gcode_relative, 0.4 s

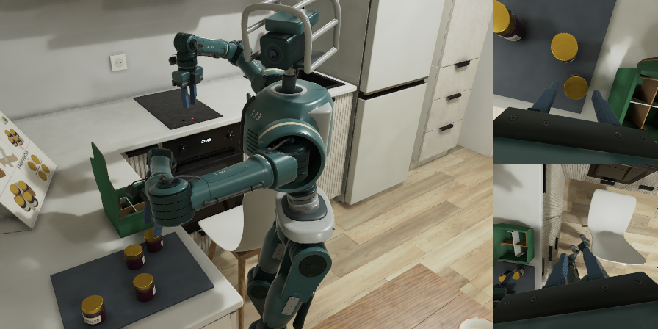R 338 -289 303, 1 0 -100, -59 -81 0, 30. L 424 134 90, 19 12 -97, 53 -85 0, 64. Base. Camera 179 1115 839, -3 -87 -49, -100 3 0

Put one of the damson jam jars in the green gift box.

T2 G91 G1 X0.5 Y-1.1 Z-17.0
